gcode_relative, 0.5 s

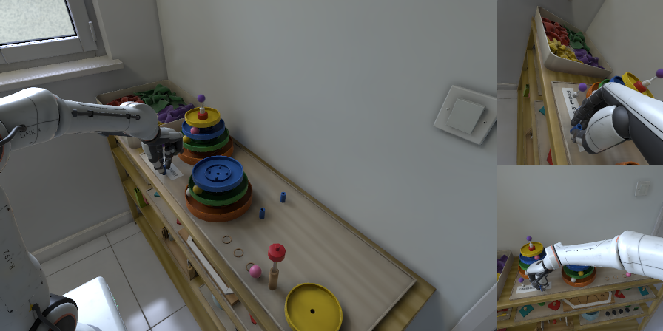R 476 393 43, 1 0 -100, 69 73 1, 5, tips 22 54 176, 34 78 178, 9 81 178, -14 57 86, -30 57 78. Base. Camera 215 -412 663, 49 62 -61, 79 -61 2

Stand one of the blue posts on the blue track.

G91 G1 X0.1 Y-0.1 Z43.4 A0.0 B0.0 C0.0 S0.0
M100 (thumb) -0.3 1.1 -0.5
M100 (index) -0.8 -1.8 -0.3
M100 (middle) 0.3 -0.3 -1.1
M100 (ring) -0.4 1.9 -4.9
M100 (little) -1.3 1.8 -5.1
